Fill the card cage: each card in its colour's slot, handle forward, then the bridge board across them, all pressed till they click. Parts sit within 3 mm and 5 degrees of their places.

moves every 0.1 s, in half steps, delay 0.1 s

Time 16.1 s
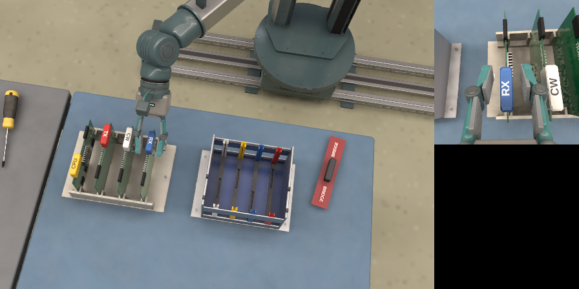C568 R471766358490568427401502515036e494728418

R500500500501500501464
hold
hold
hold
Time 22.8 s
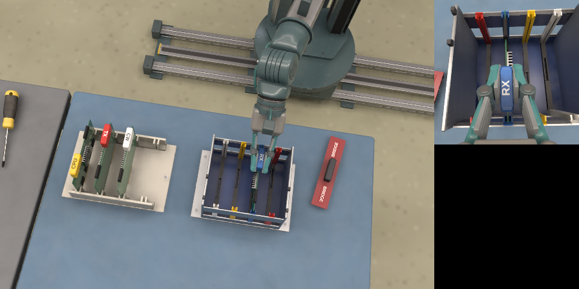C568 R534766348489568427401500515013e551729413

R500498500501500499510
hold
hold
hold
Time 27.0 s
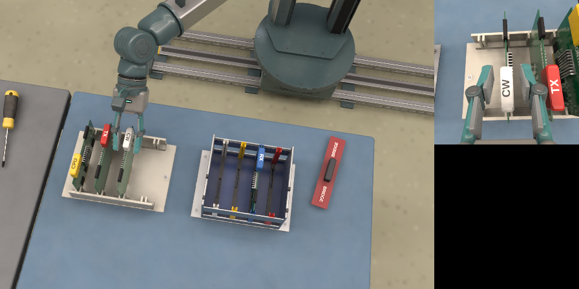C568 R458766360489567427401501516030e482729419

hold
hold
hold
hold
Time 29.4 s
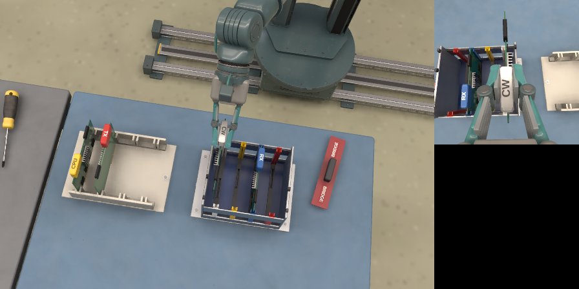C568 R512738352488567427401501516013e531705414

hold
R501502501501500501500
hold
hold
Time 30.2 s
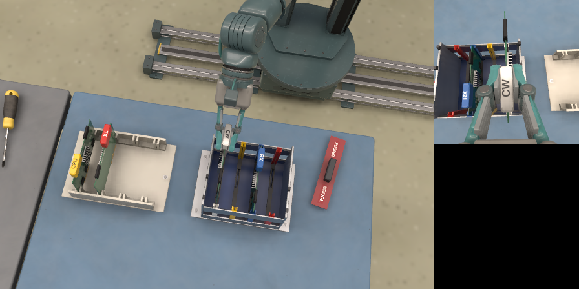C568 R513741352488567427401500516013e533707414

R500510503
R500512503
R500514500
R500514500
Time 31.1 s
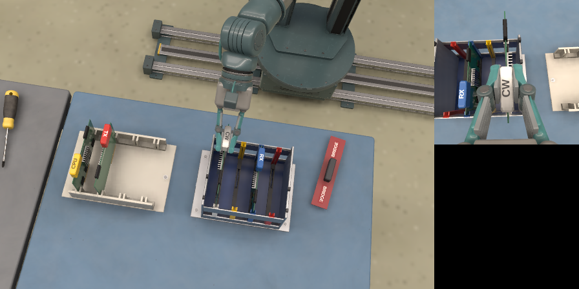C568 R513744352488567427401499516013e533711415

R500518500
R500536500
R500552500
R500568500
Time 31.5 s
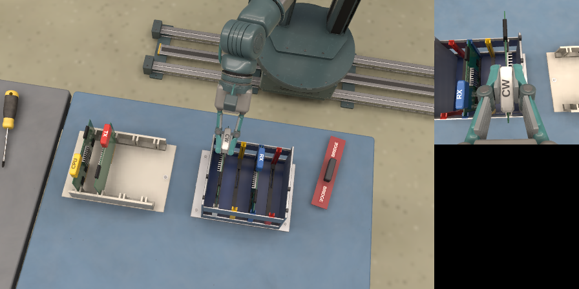C568 R513748352488567427401500516013e533713415

R500570500
R499566499
R499558499
R500548500
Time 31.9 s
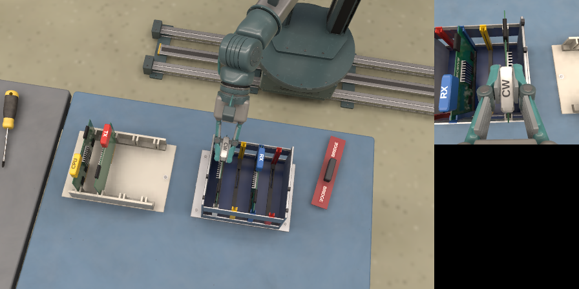C568 R513760352488567427401500516013e533723415

R500540500
R500534500
R500530500
R500530500
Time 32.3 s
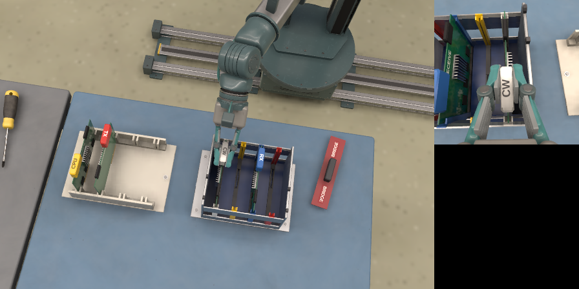C568 R513766352488566426401500516013e533729415

R500536500
hold
R500532500
R500516500
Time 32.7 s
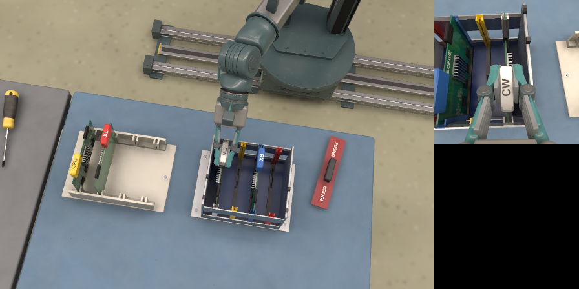C568 R513766352487564424401499516013e533731415

R500500500
R500496500
R500496500
hold
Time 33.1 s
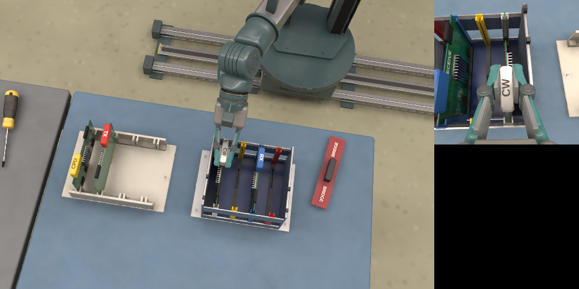C568 R513766352488566426401500516013e533730415

hold
R500498500503500500510
hold
hold
hold
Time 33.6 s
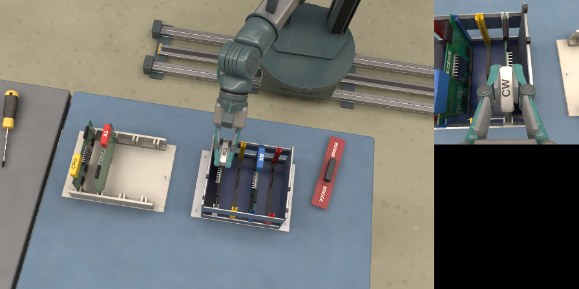C568 R513766351488567426401500516013e533729415

hold
R500500500
hold
hold
R500478500
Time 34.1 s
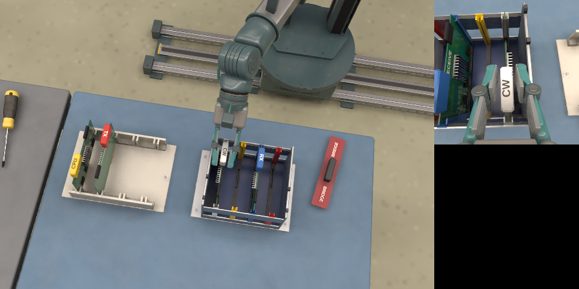C568 R513765351488567427401499516023e533729415

R499454501
R496434501
R487428504500500500513
R457434506
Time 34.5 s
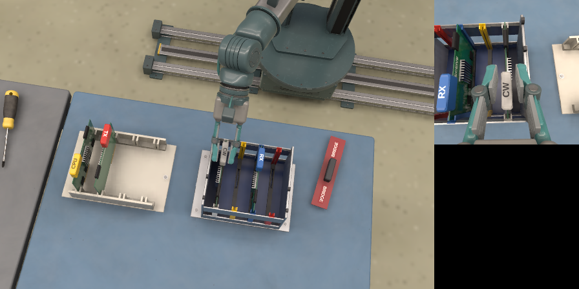C568 R513758352488567427401499516023e533723415

R422448512
R393464516
R379476518499500499500
R374486519
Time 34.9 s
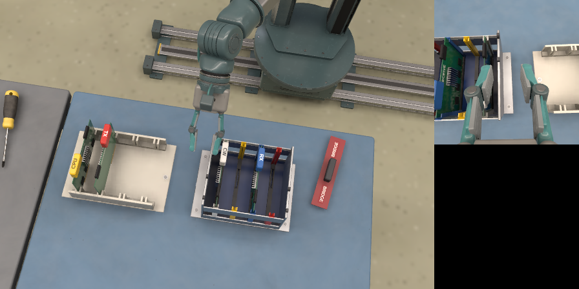C568 R499749354488567427401499516036e523715415

R373490521
R373496521
R373500521
R373504521500500500500
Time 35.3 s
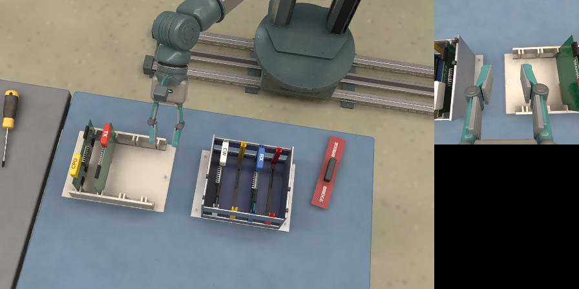C568 R478748357489567426401500516036e503713417

R374506519
R376514518500500497500
R383522517
R406534515
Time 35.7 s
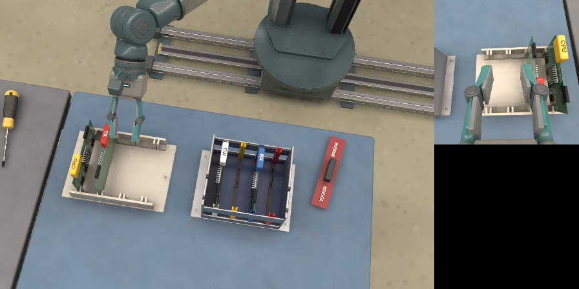C568 R456749360489567426401501516036e483714419

R434538511
R466528507
hold
hold
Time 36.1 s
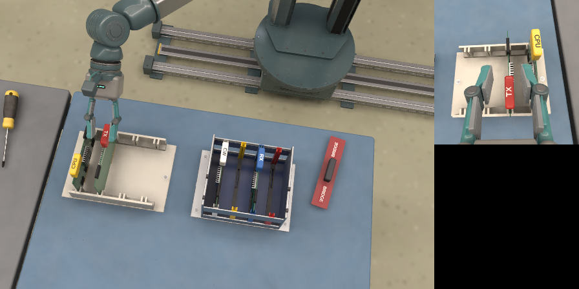C568 R445754362490567426401502515036e470718420

hold
hold
R500518500
R499534499
R499550499
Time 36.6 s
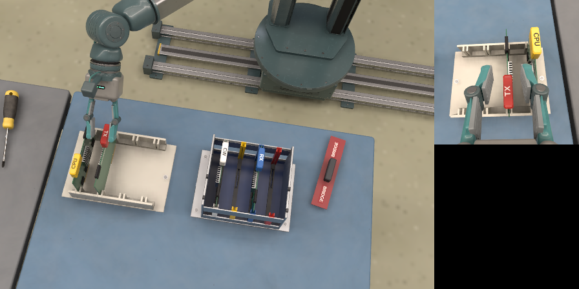C568 R445756362489567426401502516036e470719420

R499552499
R500546500
R501536501
R500522500
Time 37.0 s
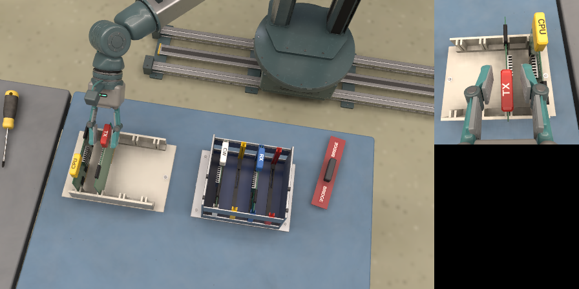C568 R445764362489567426401502516036e470727420

hold
hold
R500500500500500500464
hold
hold
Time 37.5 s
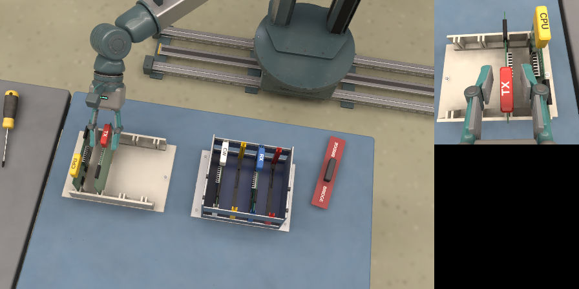C568 R445766362489567426401502516036e470729420

hold
hold
hold
hold
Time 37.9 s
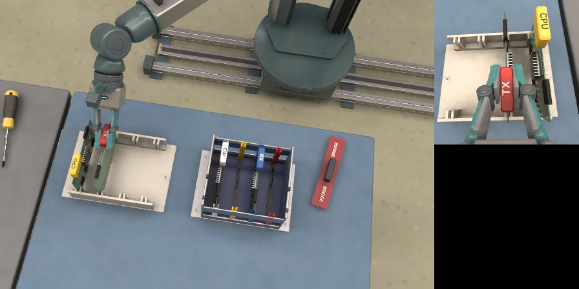C568 R445766362489567426401502516013e470729420

hold
hold
hold
R500476500
R500452500
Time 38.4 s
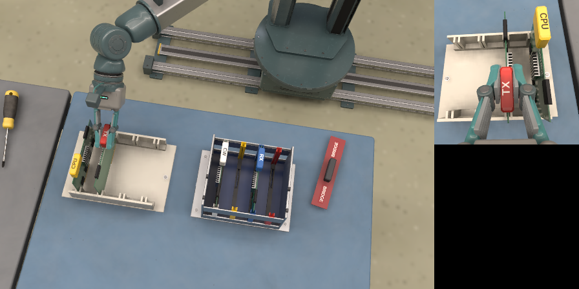C568 R445766362489567426401502516013e470729420

R500426500
R504414502
R520404498
R543394494
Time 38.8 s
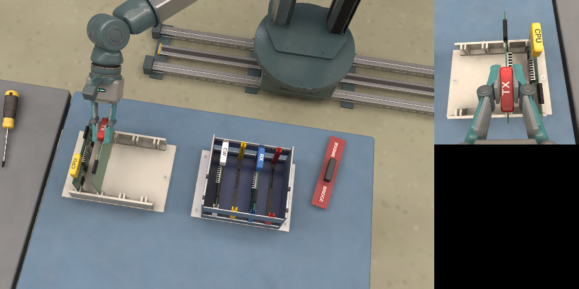C568 R445756362489567427401502516013e470720420

R573402488
R599418484
R617438480499500501500
R628456481
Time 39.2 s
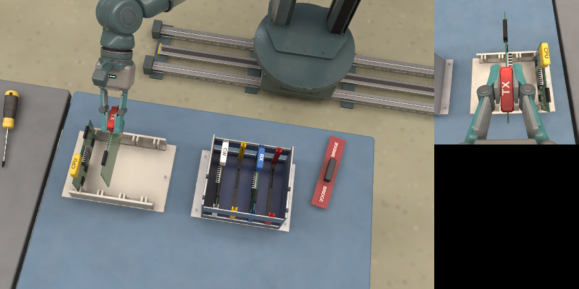C568 R456740360489567427401501516013e480706419

R633468480
R636478480
R634484478
R637488479
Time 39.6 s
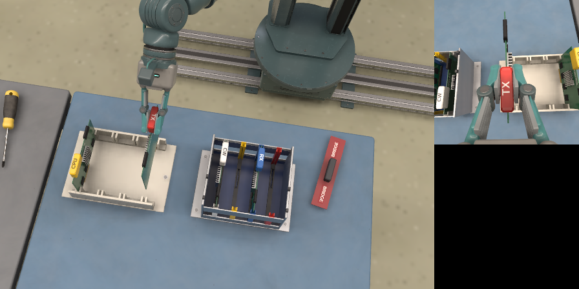C568 R478733357489567426401501516013e501700417

R637494479
R637498479
R637500479
R637500479
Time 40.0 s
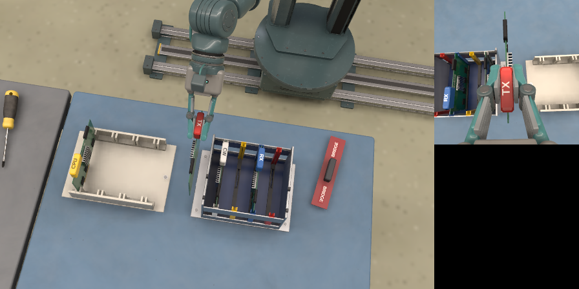C568 R501732353489567426401501516013e522700415

R638500480500498503500
R638502480
R636514480
R626526481
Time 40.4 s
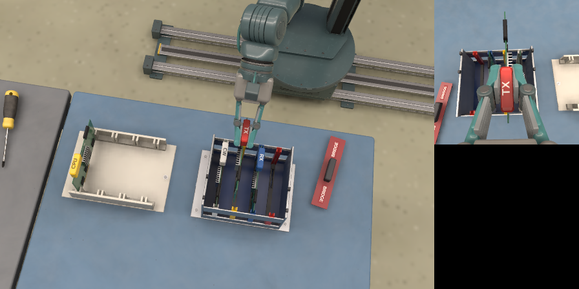C568 R525732350488567426401500516013e543700413

R594542485
R561548490
R531538496
hold
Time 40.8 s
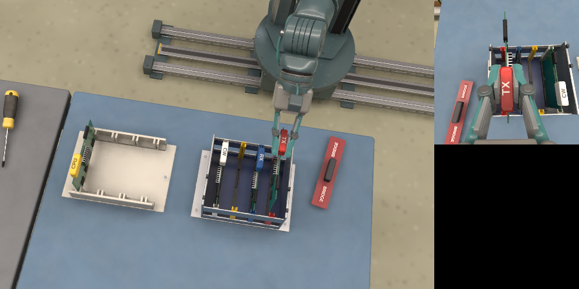C568 R543738347488566426401499515013e558705412

hold
hold
hold
R501508501500502500500
R500518503
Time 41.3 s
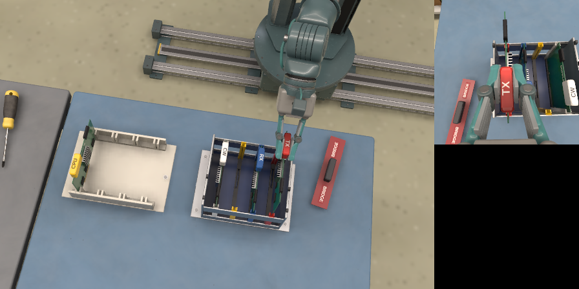C568 R544741347488567426401500515013e560708412

R500530503
R500538503
R501548501
R500556500
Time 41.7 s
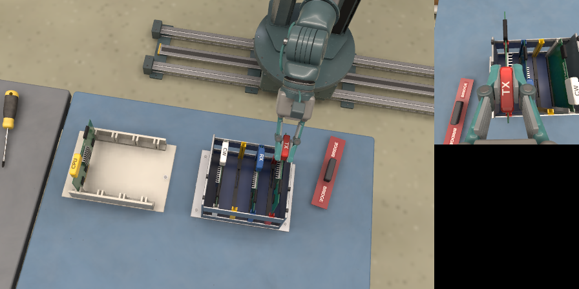C568 R544745347488567426401500516013e560711412

R500566500
R499570499
R499566499
R500560500
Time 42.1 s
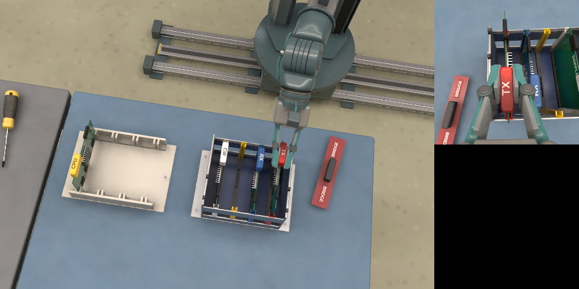C568 R544755347488566426401500516013e560720412

R500548500
R500540500
R500532500
R500530500
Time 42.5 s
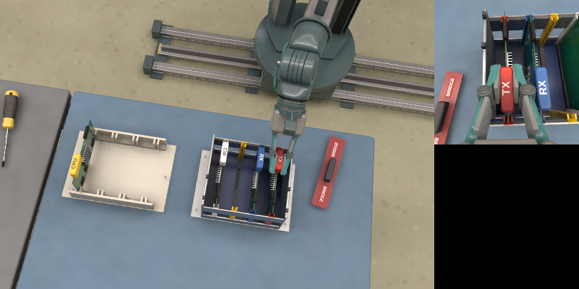C568 R544764347488566426401500516013e560728412

R500530500
R501534499
R501536499
R500532500
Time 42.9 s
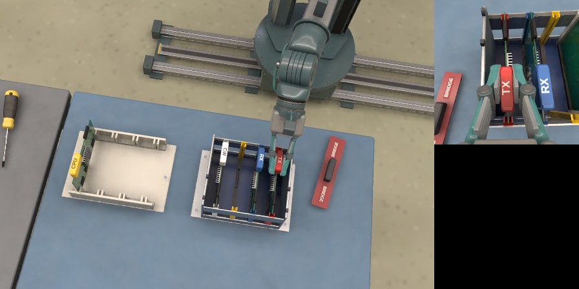C568 R544766347488564425401500516013e560730412

R500516500
R500500500
R500496500
hold
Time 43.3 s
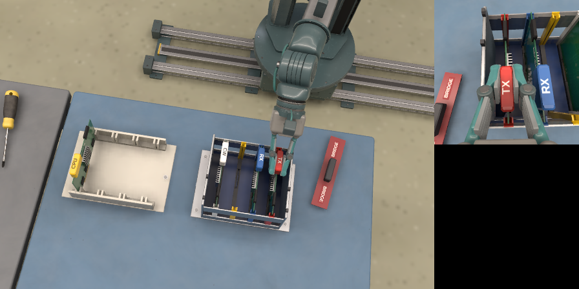C568 R544766347487564424401500516013e560730413

hold
hold
R500496500503500500510
hold
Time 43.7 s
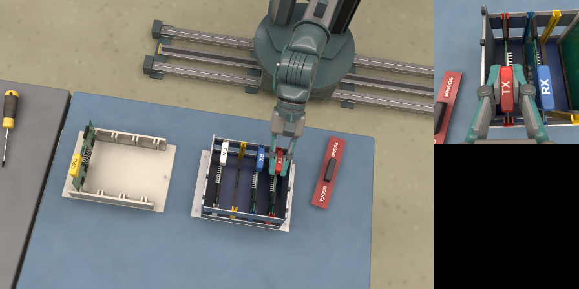C568 R544766347488566426401500516013e560729412

hold
hold
hold
hold
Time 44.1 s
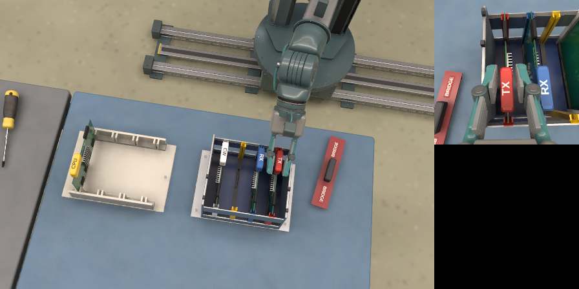C568 R544765347488567427401500516023e560729412

B500499500
B500498500
B500497500
B500495500
B500494500
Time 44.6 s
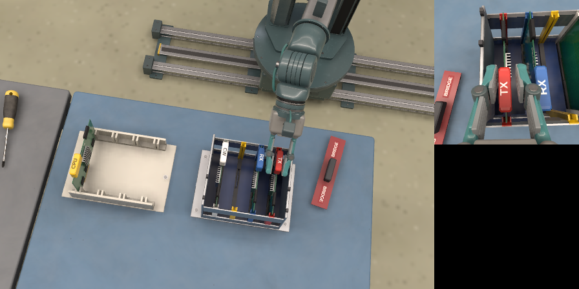C568 R543765347488567427401500516023e559728412

B500493500
B500492500
B500491499
B500490499
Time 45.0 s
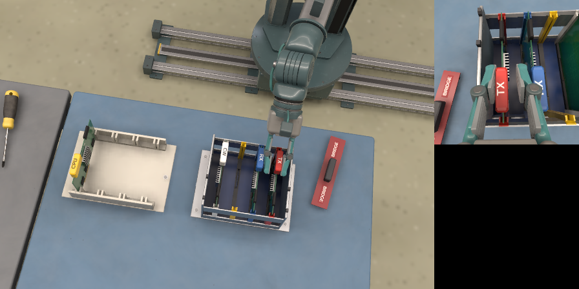C568 R543765347489567426401500515025e557729412

B500489499
B500489499
B500490498
R493500501500500500510 B500500500
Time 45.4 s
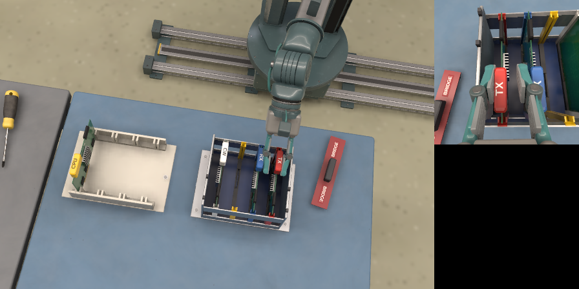C568 R542765347491567426401502514027e555729412

hold
hold
hold
hold
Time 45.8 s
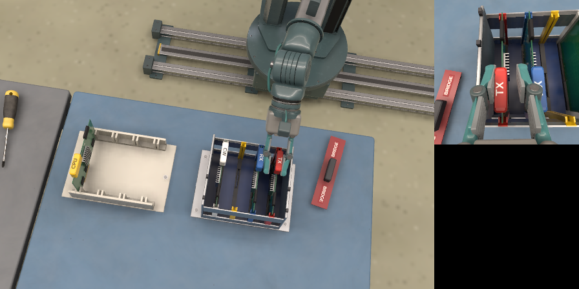C568 R543765347491567426401502514027e556729412

R484500503500500500494
R484500503500500500500
hold
hold
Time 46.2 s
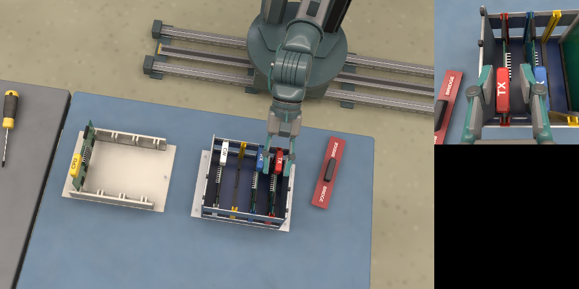C568 R543765347492567426401503514034e556729412

hold
R500500500
hold
hold
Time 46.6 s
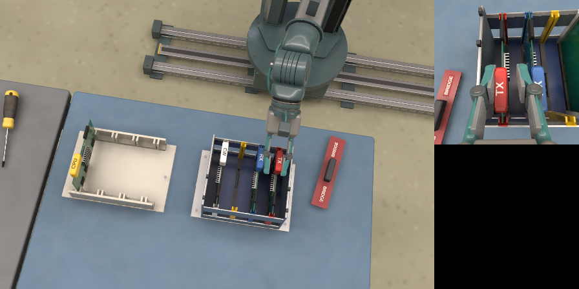C568 R543765347491567426401502514026e556729412

R497500500
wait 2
R500484500
R504460499
R497436500
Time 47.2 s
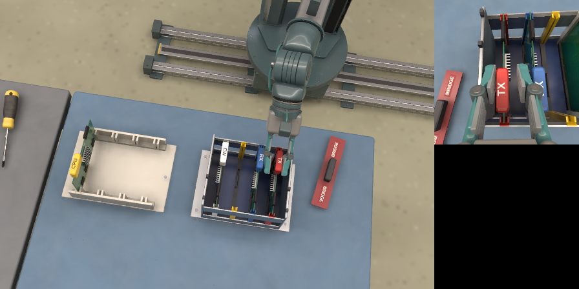C568 R543764347491567426401502514027e556728412

R486424499501500499509
R450430499509500498500
R411446497517500498500
R381466496527500497500
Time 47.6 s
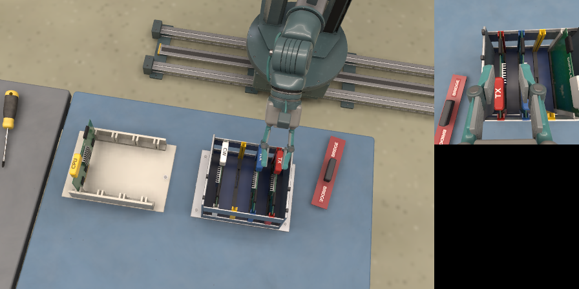C568 R539752347492569428401502514036e554718411

R367480496536500498500
R363488497540500496500
R360492497541500495500
R361496498541502495500
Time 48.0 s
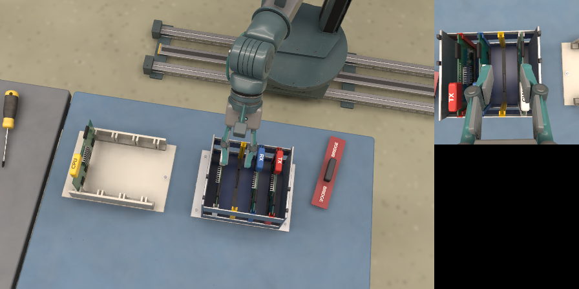C568 R516748346493582443401501514036e534707402

R361500498543502497500
R361500498543500497500
R361500498543500497500
R361500498543500494500
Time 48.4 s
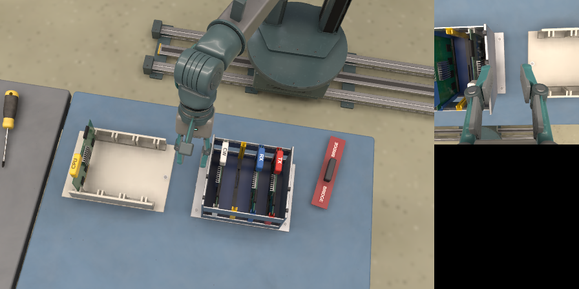C568 R493748345495594465401500515036e511700388

R361502498541502495500
R361502498540502496500
R364502498537500496500
R380502498530500497500
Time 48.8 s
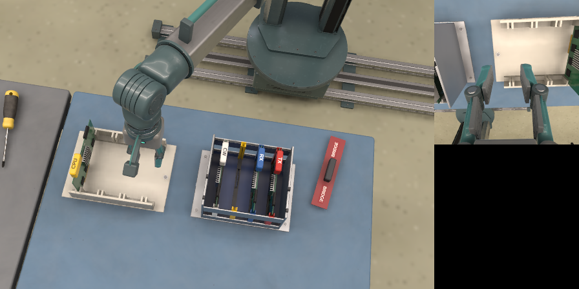C568 R469748345498599489401500515036e487697373

R401502497518500500500
R436502498508500500500
R467500500
R489500499
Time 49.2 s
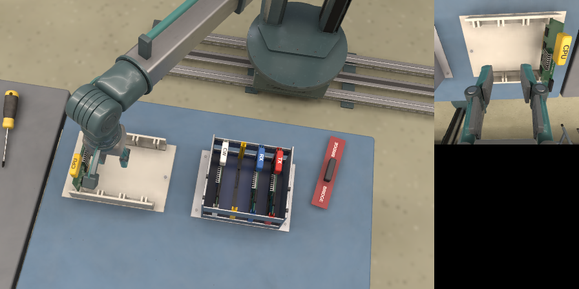C568 R453749345499600500401499515036e469696365

hold
hold
R500500500
B500494500
B499480500
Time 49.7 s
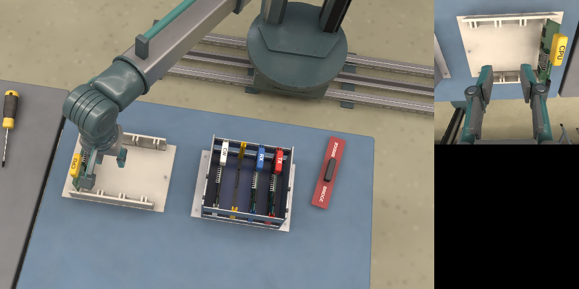C568 R452749345499600500401499515036e468696365

B499465500
B500456500
B500457500
B500466500
